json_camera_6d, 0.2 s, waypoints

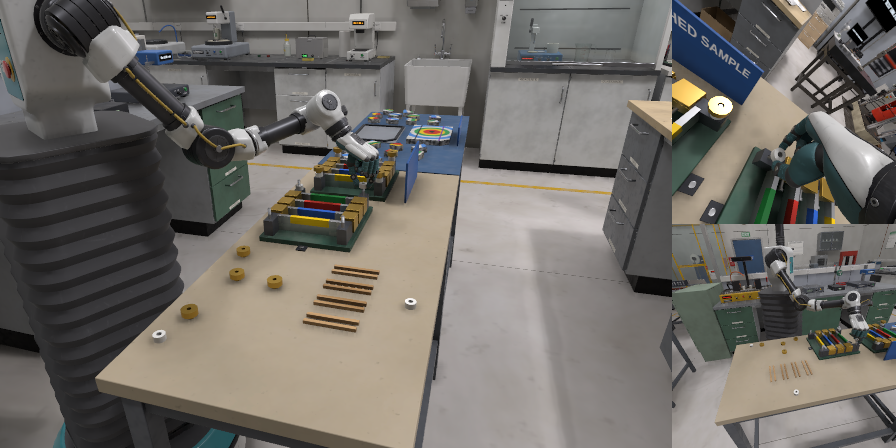R 73 -110 1255, 0 91 41, 95 12 -29, 9, tips 15 30 124, 16 62 125, 7 44 65, -10 42 58, -22 41 53. Base. Camera 1381, -1 -90 -43
{"arm": {"position": [0.073, -0.110, 1.255], "rotation": [0.312, -0.390, 0.866, 0.950, 0.125, -0.287], "gripper": 0.009, "thumb": [0.015, 0.030, 0.124], "index": [0.016, 0.062, 0.125], "middle": [0.007, 0.044, 0.065], "ring": [-0.010, 0.042, 0.058], "little": [-0.022, 0.041, 0.053]}, "base": [0.000, 0.000, 0.000]}

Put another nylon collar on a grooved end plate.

{"arm": {"position": [0.073, -0.100, 1.260], "rotation": [0.312, -0.398, 0.863, 0.950, 0.118, -0.290], "gripper": 0.000, "thumb": [0.016, 0.037, 0.123], "index": [0.017, 0.055, 0.123], "middle": [0.007, 0.044, 0.065], "ring": [-0.011, 0.042, 0.058], "little": [-0.021, 0.041, 0.053]}, "base": [0.000, 0.000, 0.000]}
